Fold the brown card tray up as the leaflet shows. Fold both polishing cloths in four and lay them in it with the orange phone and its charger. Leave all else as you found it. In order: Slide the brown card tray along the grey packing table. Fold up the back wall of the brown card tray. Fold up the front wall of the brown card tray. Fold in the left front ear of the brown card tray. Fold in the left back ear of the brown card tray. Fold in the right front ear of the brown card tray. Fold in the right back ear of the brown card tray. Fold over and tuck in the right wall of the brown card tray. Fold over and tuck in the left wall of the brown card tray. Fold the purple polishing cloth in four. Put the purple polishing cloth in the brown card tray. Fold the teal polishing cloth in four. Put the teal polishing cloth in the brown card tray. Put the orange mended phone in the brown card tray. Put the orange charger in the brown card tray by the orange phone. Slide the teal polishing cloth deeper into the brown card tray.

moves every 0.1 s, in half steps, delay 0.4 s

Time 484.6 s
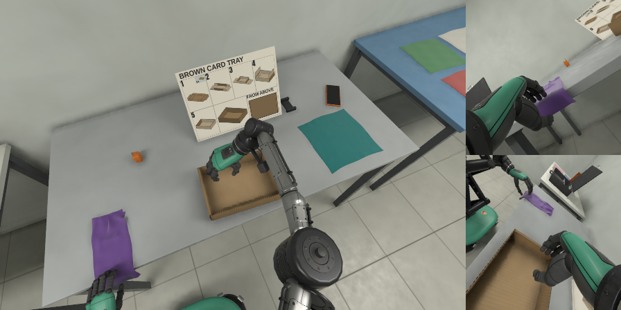C559 R487663335497600499404497474044t515517624i521576625m504576625r487576622l473579609e529607265 L397697260475571566525570433047t515484624i521422625m504422626r488421622l472419609e344642184

Lt500502500i500499500m500499500r500499500l500498500e500498504
L499502504t500505500i500495500m500495500r500495500l501496500
L498504506
L498506506
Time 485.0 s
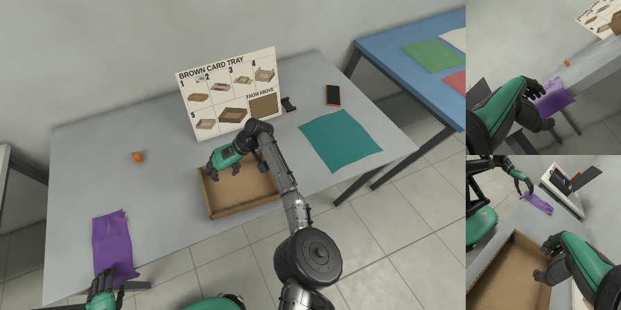C559 R487663335497600499404497474044t515517624i521576625m504576625r487576622l473579609e529607265 L396698260475571566525570434058t515490624i521417625m504417626r488416622l472415609e344642185

L498506506l500499500
L498506506
L498506506
L497504507
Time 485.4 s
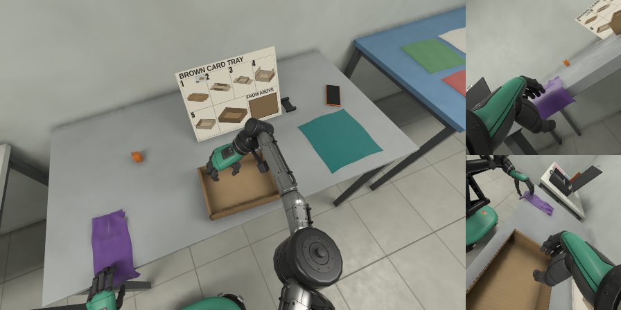C559 R487663335497600499404497474044t515517624i521576625m504576625r487576622l473579609e529607265 L396699261475571566525570434067t515494624i521412625m504412626r488411622l473410609e345642185

L496500511
L494498515
L496498516
L496500516
